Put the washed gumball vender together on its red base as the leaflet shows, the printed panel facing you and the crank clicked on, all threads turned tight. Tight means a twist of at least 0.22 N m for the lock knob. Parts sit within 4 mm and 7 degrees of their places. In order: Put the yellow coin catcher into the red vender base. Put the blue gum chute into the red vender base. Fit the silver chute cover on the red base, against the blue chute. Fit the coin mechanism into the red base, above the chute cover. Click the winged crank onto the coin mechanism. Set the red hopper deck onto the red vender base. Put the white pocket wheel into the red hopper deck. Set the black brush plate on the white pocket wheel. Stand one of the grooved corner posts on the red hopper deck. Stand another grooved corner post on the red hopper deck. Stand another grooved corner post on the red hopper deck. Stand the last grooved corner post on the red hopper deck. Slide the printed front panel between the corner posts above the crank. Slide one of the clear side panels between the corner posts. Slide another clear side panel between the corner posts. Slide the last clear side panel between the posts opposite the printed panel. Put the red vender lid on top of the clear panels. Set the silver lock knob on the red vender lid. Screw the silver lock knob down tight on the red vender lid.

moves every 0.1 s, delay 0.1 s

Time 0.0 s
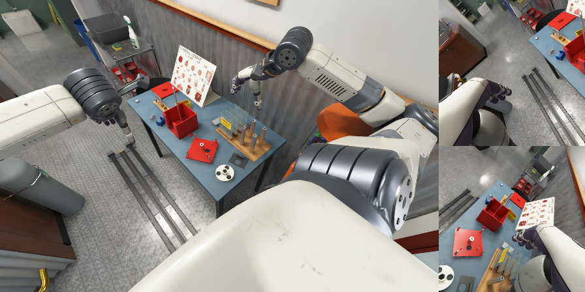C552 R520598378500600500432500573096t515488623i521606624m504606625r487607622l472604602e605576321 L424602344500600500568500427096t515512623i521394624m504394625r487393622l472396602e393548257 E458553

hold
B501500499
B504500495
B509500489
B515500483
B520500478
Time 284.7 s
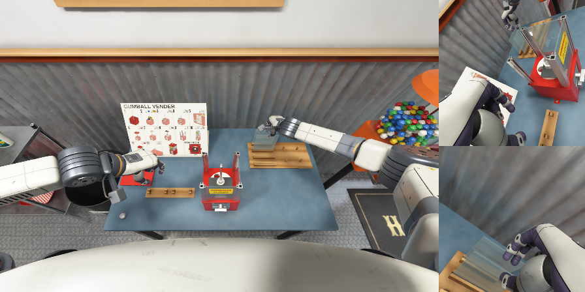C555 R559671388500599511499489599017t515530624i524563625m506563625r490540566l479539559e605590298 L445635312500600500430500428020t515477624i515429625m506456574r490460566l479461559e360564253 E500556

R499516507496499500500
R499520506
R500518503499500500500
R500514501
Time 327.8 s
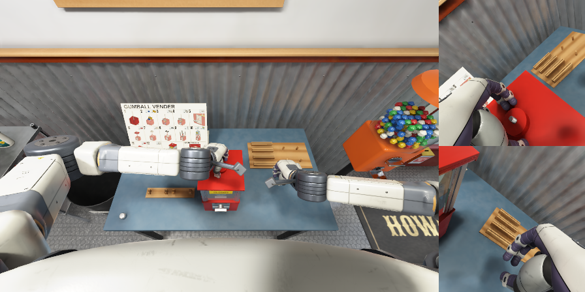C555 R556662323500600500499500600015t515532624i523562626m506562626r490540566l479539560e629581273 L500640325511599497476500403055t515488624i524418626m506418625r490459561l478460555e404592303 E500556

Ll501501502
Lr500499502l500500501
hold
Ll500499501
hold
L500497500l500499501
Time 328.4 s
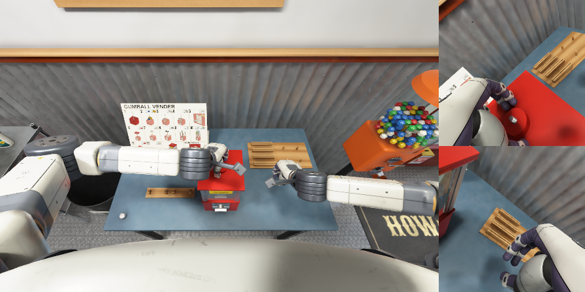C555 R556662323500600500499500600015t515532624i523562626m506562626r490540566l479539560e629581273 L500640325511599497476500403055t515488624i524418626m506419625r490460565l479462559e404592303 E500556

L500492500
L499485500e499491505
L499478500e499487507
L498475501
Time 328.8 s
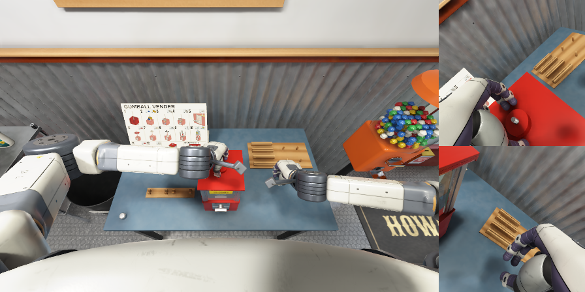C555 R556662323500600500499500600015t515532624i523562626m506562626r490540566l479539560e629581273 L500639325511599497476500403055t515488624i524419626m506419625r490460566l479461559e404591304 E500556

L499479500
L499486500
hold
hold
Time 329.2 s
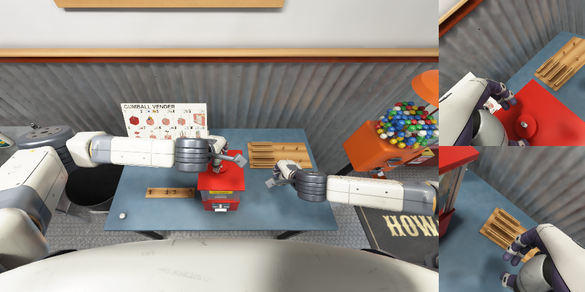C555 R556662323500600500499500600015t515532624i523562626m506562626r490540566l479539560e629581273 L499630325511599497476500403055t515488624i524419626m506419625r490460566l479461559e404587306 E500556

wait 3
Li500499500
Lt500505501i498494501m499511496
Lt499513501i495485501m498526483
Lt500520499i495483499m499533464
